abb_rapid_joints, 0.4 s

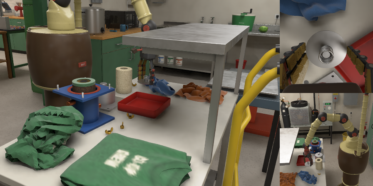R joints -11 35 37 83 -1 26 -52, 594 106 94, -1 -1 -100, 90 -44 0, 94. Torso joints 364. Camera 1329 -1020 483, -54 78 -33, 82 57 3
MoveAbsJ [-10.8,34.9,36.8,82.6,-1.4,26.1,-51.6], vmax, fine, tool0;
g_MoveTo 94.5;
Set_torso [363.5];

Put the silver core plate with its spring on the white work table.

MoveAbsJ [-11.7,40.9,37.8,78.7,0.1,22.6,-59.5], vmax, fine, tool0;
g_MoveTo 85.2;
